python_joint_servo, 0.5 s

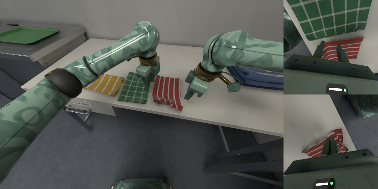R joints 117 52 -94 120 127 -103 43, 485 -202 871, 6 6 -100, -84 53 -1, 2. L joints 96 3 -67 78 118 -127 -10, 569 -40 871, 5 -12 -99, 83 -55 11, 40. Torso joints 167. Base. Head 0 50. Camera 226 0 1193, 64 0 -77, 0 -100 0
right.servo_j([2.040, 0.913, -1.645, 2.103, 2.219, -1.798, 0.742])
right.gripper.move(0.002)
left.servo_j([1.675, 0.060, -1.167, 1.365, 2.056, -2.209, -0.167])
left.gripper.move(0.040)
torso.move(0.167)
base.move(0.000, 0.000, 0.000)
head.move(-0.001, 0.872)

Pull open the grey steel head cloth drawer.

right.servo_j([2.098, 1.022, -1.606, 2.172, 2.295, -1.887, 0.585])
right.gripper.move(0.006)
left.servo_j([1.727, 0.372, -1.190, 1.704, 2.192, -2.255, 0.020])
